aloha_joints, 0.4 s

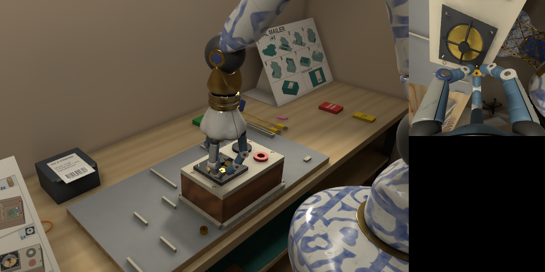R joints -3 18 12 127 -6 36 -151, 405 86 149, 0 1 -100, -99 17 0, 12, tips 0 -14 146, 12 7 146, -12 7 146. Torso joints 593. Base. Camera -30 545 584, 64 -60 -49, -68 -73 0
[-0.053, 0.318, 0.207, 2.208, -0.097, 0.626, -2.643, 0.09, 0.000, -0.014, 0.146, 0.012, 0.007, 0.146, -0.012, 0.007, 0.146, 0.593, 0.000, 0.000, 0.000]

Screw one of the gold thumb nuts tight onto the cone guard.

[-0.062, 0.327, 0.194, 2.221, -0.092, 0.595, -2.651, 0.00, 0.000, -0.005, 0.141, 0.000, 0.001, 0.139, 0.000, 0.000, 0.139, 0.593, 0.000, 0.000, 0.000]
